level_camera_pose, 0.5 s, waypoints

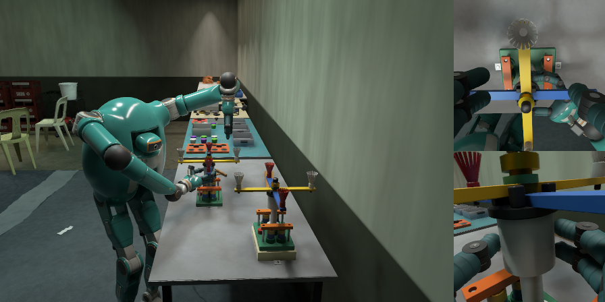R -82 562 1528, 59 -12 80, 81 4 -59, 46, tips 0 -34 145, 12 29 147, -12 29 147. L 8 380 1530, 1 100 1, -3 1 -100, 71, tips 0 44 145, 12 -43 147, -12 -44 146. Base. Camera 1506, 0 29 96, 100 -1 0
R479641632559488580581504441046t500500500i500500500m500500500 L502595632501600501497501400071t500500500i500500500m500500500 B500500500

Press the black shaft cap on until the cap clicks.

R471642621559488580581504441067t500492500i500512500m500513500 L502595633500600500497500400071t500499500i500499500m500499500
